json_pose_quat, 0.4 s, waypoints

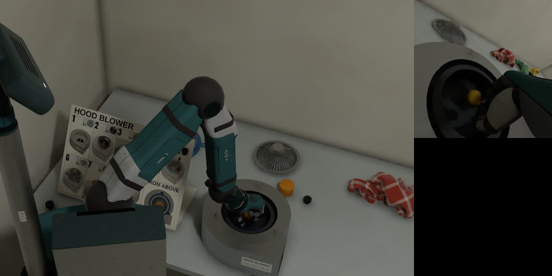R 216 -403 90, 0 0 -100, 33 -94 0, 18, tips 15 24 124, 15 71 126, 7 43 74. Base. Camera -961 -40 1569, 72 -13 -68, -15 -99 4
{"arm": {"position": [0.216, -0.403, 0.090], "rotation": [0.001, -0.986, -0.166, 0.000], "gripper": 0.018, "thumb": [0.015, 0.024, 0.124], "index": [0.015, 0.071, 0.126], "middle": [0.007, 0.043, 0.074]}, "base": [0.000, 0.000, 0.000]}

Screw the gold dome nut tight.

{"arm": {"position": [0.213, -0.407, 0.090], "rotation": [0.001, -0.986, -0.165, 0.001], "gripper": 0.017, "index": [0.015, 0.070, 0.125]}, "base": [0.000, 0.000, 0.001]}
